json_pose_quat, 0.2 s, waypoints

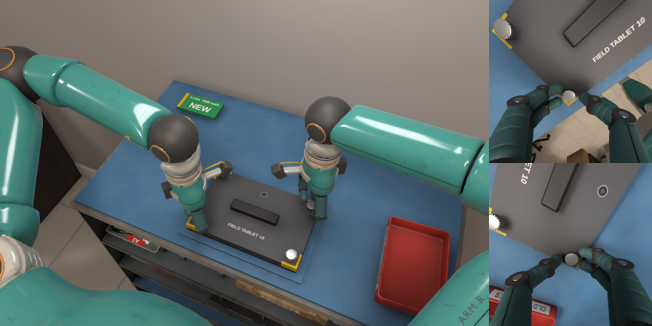R 471 -104 51, -1 0 -100, 86 50 -1, 24, tips 0 -21 145, 12 20 146, -12 20 146. L 356 94 52, 1 0 -100, -70 -72 -1, 24, tips 0 21 145, 12 -20 146, -12 -20 146. Base. Camera 64 -163 700, 55 27 -79, 41 -91 -4
{"right": {"position": [0.471, -0.104, 0.051], "rotation": [0.004, -0.498, -0.867, 0.003], "gripper": 0.024, "thumb": [0.000, -0.021, 0.145], "index": [0.012, 0.020, 0.146], "middle": [-0.012, 0.020, 0.146]}, "left": {"position": [0.356, 0.094, 0.052], "rotation": [0.002, -0.927, 0.376, -0.006], "gripper": 0.024, "thumb": [0.000, 0.021, 0.145], "index": [0.012, -0.020, 0.146], "middle": [-0.012, -0.020, 0.146]}, "base": [0.000, 0.000, 0.000]}

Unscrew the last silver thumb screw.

{"right": {"position": [0.470, -0.102, 0.051], "rotation": [0.002, -0.700, -0.714, 0.006], "thumb": [0.000, -0.020, 0.145], "index": [0.012, 0.020, 0.147], "middle": [-0.012, 0.020, 0.147]}, "left": {"position": [0.355, 0.096, 0.051], "rotation": [0.002, -0.805, 0.593, -0.005], "gripper": 0.023, "index": [0.012, -0.021, 0.146], "middle": [-0.012, -0.020, 0.147]}}
